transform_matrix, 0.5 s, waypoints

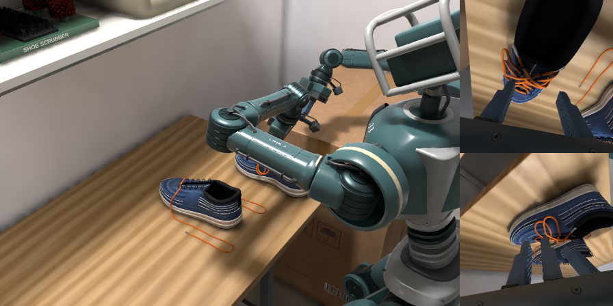R 479 -152 168, 8 60 -80, -96 26 10, 14. L 446 9 143, 32 1 -95, -24 97 -7, 59. Base. Camera -278 889 919, 59 -56 -57, -70 -71 -3
right matrix: -0.267 -0.961 0.077 0.479 -0.756 0.258 0.601 -0.152 -0.597 0.102 -0.795 0.168; gripper: 0.014
left matrix: -0.916 -0.240 0.322 0.446 -0.251 0.968 0.009 0.009 -0.314 -0.073 -0.947 0.143; gripper: 0.059
base: 0.000 0.000 0.000

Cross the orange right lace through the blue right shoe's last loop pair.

right matrix: -0.268 -0.963 -0.009 0.461 -0.825 0.224 0.518 -0.120 -0.497 0.147 -0.855 0.158; gripper: 0.063
left matrix: -0.843 0.488 0.226 0.439 0.423 0.861 -0.284 0.028 -0.333 -0.144 -0.932 0.143; gripper: 0.062
base: 0.001 0.000 0.000
